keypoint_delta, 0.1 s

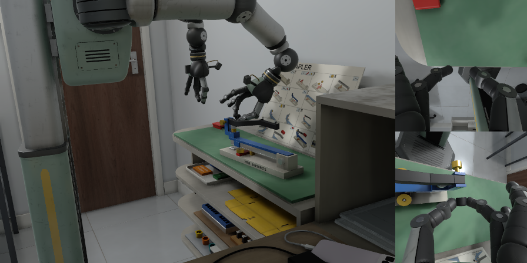R 122 291 1294, -65 75 10, -46 -49 74, 12, tips 0 -16 144, 23 78 145, 0 14 146, -23 78 145. L -4 261 1502, 0 100 0, 36 0 -93, 28, tips 0 24 145, 23 -100 131, 0 -22 146, -23 -103 129. Base. Camera 1203, -2 25 97, 100 6 0

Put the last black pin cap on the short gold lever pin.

R500510499494494509506506492t500510496i500500500m500484493r500500500 L501500499500499496497499504t500501500i500496496m500500500r500500500 B500500500
